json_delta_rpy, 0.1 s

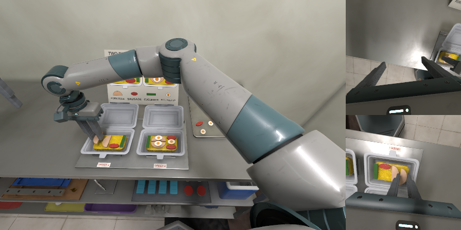R 567 164 887, 0 0 -100, 34 94 0, 24. L 646 428 1052, 0 0 -100, 0 -100 0, 128. Base. Head -19 44. Camera 134 -24 1347, 68 -24 -69, -32 -95 0

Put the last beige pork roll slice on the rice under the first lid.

{"right": {"position": {"x": 0.0, "y": -0.2, "z": -1.0}, "rotation": {"roll": -1.2, "pitch": 0.4, "yaw": 0.0}, "grip": 0.18}}
